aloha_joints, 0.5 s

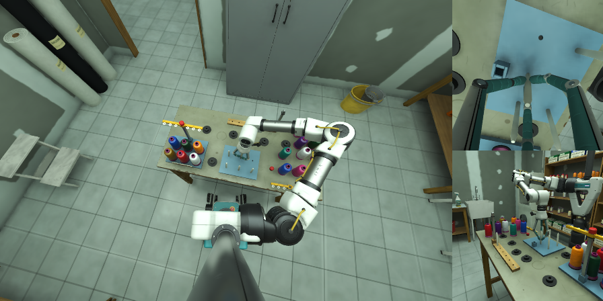R joints 107 38 -119 114 -87 66 94, 414 -89 61, -1 3 -100, -93 38 2, 6, tips 0 -9 199, 9 5 199, -8 5 199. Torso joints 337. Base. Camera 73 -5 1036, 36 2 -93, 3 -100 0
[1.863, 0.663, -2.075, 1.989, -1.513, 1.157, 1.649, 0.04, 0.000, -0.009, 0.199, 0.009, 0.005, 0.199, -0.008, 0.005, 0.199, 0.337, 0.000, 0.000, 0.000]

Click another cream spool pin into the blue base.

[1.839, 0.656, -2.084, 1.979, -1.535, 1.142, 1.653, 0.05, 0.000, 0.006, 0.193, -0.011, -0.006, 0.190, 0.012, -0.007, 0.189, 0.337, 0.000, 0.000, 0.000]
